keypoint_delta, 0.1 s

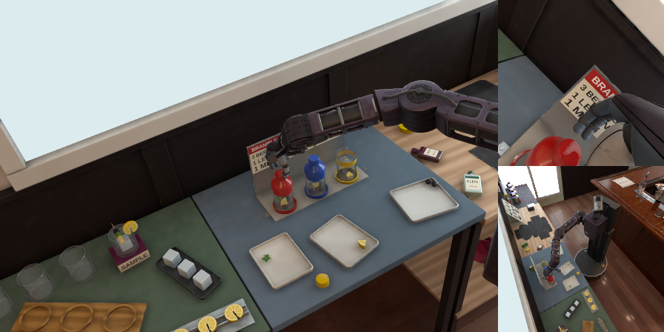R -39 827 947, 0 100 0, -51 0 86, 38, tips 13 15 104, 20 65 105, 6 66 105, -8 34 55, -18 33 50. Base. Camera 966, -9 64 76, 99 14 0

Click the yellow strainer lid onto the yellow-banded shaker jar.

R514467507498499504501499496t500499500i500501500m500501500r500500501l501500499 B500500500
